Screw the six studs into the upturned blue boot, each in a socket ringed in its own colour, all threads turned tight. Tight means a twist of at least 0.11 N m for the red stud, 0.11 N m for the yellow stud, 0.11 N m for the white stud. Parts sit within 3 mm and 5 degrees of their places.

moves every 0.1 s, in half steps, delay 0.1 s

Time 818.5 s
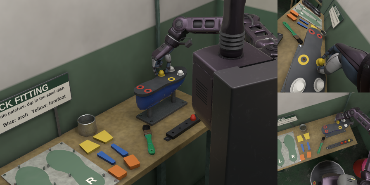C530 R511697629500600500412500453016t513519604i513559606m505536562r491534555l482533550e581644604

R501498498502482501500t499504500i500494500
R501498498500514500500t499500500i500498500
R501500498501548498500t500504499i501495498l500500499e548482506
R501500498501572498500t501509498i502490497m500500498r500500498l500500498
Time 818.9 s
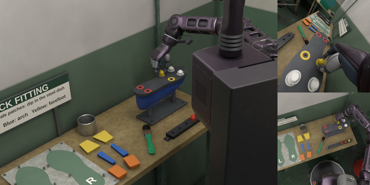C530 R511696629500600500415500447011t512522604i513555606m505536562r491534555l482533550e583644604

R501498498500586500500t501511497i501488496m500500497l501500498
R501498498502590501500r500500497l501500498e549444500
R499498497502586501500t502510497i502487496m500500497l501501498
R499498497502580501500r500500498
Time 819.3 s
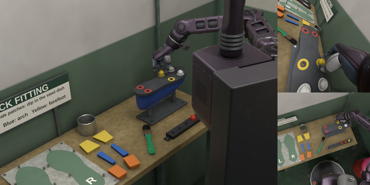C530 R511697629501600500400501495008t512524604i513554605m505536559r491534553l482533548e592637605

R499498497499574502500m500500497r500500498l500500498
R500498496499570502500i501488496r500500498l500500498e482450491
R500498496500574500500e490488497
R500498496500586500500m500500498r500501498l500500498
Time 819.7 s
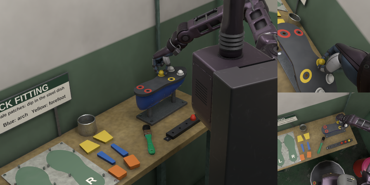C530 R511697629501600500411500545008t512524604i513553605m505536556r491534551l482533546e590623603

R499498497500600500500
R499498497502610501500e441506498
R499498497502612501500m500501498r500501498l500501499e421502492
R499498497502614501500e410496484
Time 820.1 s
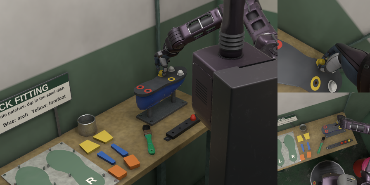C530 R511697629500600500456500590008t513524604i513554605m505536554r492535549l482533544e583624603

R499498497500612500500e399488475
R500498496499606497500e393478463
R498498495499592497500t501507499i501493498e406480460
R498496495501568498500t500501500i500499500
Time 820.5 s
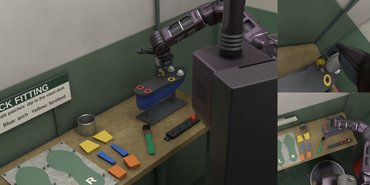C530 R511697629500600500529500596009t512523604i513553605m505537553r492535547l482534543e565622598

R498496495500542500500t500498500i500502500e463504484
R500498496500520500500t501496500i500503500
Rt501496500i500504500
Rt501498500i500503500
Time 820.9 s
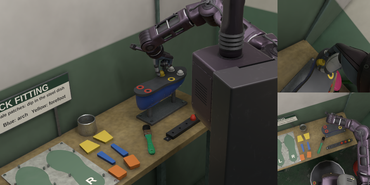C530 R511696629500600501560500580014t512520604i513556605m505537553r492535547l482534543e555621594

Rt500499500i500503500m500499503r500499502l500499502
Rt500499500i500502500m500500505r500499505l501499504
Ri500502500m500500505
Rm500500505
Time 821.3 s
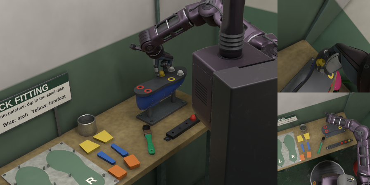C530 R511696629500600500560499580017t513519604i513560605m505537556r492534551l482533546e555622594

Rm500500505r500500502l500500501
Rm500500502l500500501
Rm500500502r500500502l500500501
Rl500500501
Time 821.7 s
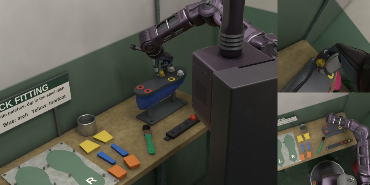C530 R511696629500600500560500580018t513518604i513561605m505537561r492534553l482533548e555622594

Rr500500502l500500501
Rl500500501
R501500498500490500500l500500501
R501500498500476500500
R501498498500450500500
R501498498500424500500l501500501
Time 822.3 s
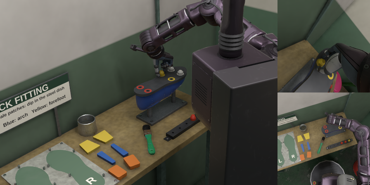C530 R511697629500600500554500584018t513518604i513561605m505536562r492534555l482533549e557621595

R502500496500402500500e585498531
R502500496500392500500e601512534
R501498498500388500500
R499498497500388500500e595520520
